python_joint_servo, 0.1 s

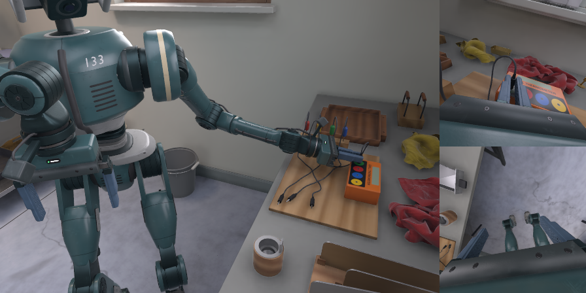R joints 112 10 -100 91 -68 84 -102, 416 28 260, 0 0 -100, 0 -100 0, 110. L joints -36 21 52 97 -28 -23 -110, 191 756 80, 43 89 -18, 90 -43 0, 10. Torso joints 363. Base. Camera 846 190 598, -84 17 -52, 23 97 -4
right.servo_j([1.962, 0.167, -1.746, 1.589, -1.186, 1.464, -1.774])
right.gripper.move(0.110)
left.servo_j([-0.633, 0.375, 0.909, 1.694, -0.484, -0.393, -1.915])
left.gripper.move(0.010)
torso.move(0.363)
base.move(0.000, 0.000, 0.000)

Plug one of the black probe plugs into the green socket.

left.servo_j([-0.634, 0.372, 0.910, 1.698, -0.485, -0.394, -1.915])
left.gripper.move(0.025)
